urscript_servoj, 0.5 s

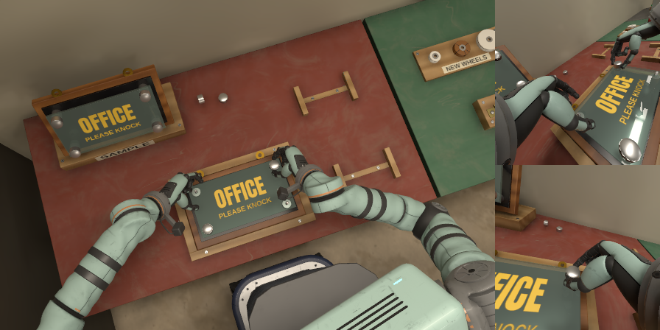R joints 32 21 -42 122 34 -106 120, 457 -25 64, 17 46 -87, 94 -34 0, 14, tips 13 20 105, 13 57 105, 6 37 54. L joints 43 75 -49 117 97 -40 35, 443 174 89, -22 -45 -86, -89 46 -1, 33, tips 13 -8 105, 12 -71 105, 5 -37 62. Torso joints 218. Base. Camera 235 139 1163, 21 -9 -97, -32 -95 2
servoj([0.5550, 0.3736, -0.7262, 2.1275, 0.6001, -1.8458, 2.0985]) # right
rq_move(211) # right
set_thumb([0.013, 0.020, 0.105]) # right
set_index([0.013, 0.057, 0.105]) # right
set_middle([0.006, 0.037, 0.054]) # right
servoj([0.7469, 1.3035, -0.8535, 2.0439, 1.6909, -0.7035, 0.6148]) # left
rq_move(150) # left
set_thumb([0.013, -0.008, 0.105]) # left
set_index([0.012, -0.071, 0.105]) # left
set_middle([0.005, -0.037, 0.062]) # left
set_torso([0.218])
set_base([0.000, 0.000, 0.0000])

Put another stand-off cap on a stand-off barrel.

servoj([0.5490, 0.3823, -0.7117, 2.1467, 0.6159, -1.8571, 2.0939]) # right
rq_move(169) # right
set_thumb([0.013, 0.011, 0.105]) # right
set_index([0.013, 0.066, 0.105]) # right
set_middle([0.006, 0.037, 0.062]) # right
servoj([0.9425, 0.9841, -0.9104, 1.7709, 1.2717, -0.8504, 1.1896]) # left
rq_move(149) # left
set_index([0.013, -0.071, 0.106]) # left
set_base([0.000, 0.000, -0.0002])
